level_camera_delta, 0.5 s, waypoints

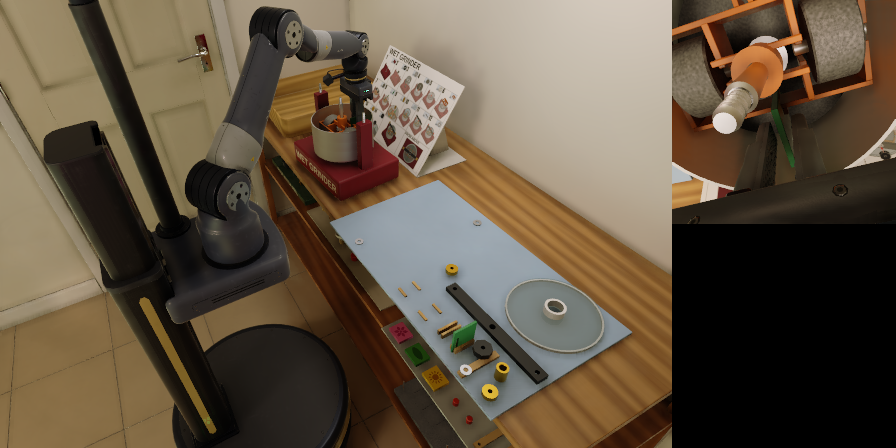R 18 671 1292, 0 100 0, -52 0 85, 16. Base. Camera 841, -5 65 76, 100 7 0

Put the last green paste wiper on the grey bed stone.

R500475499500500500503 B500500500
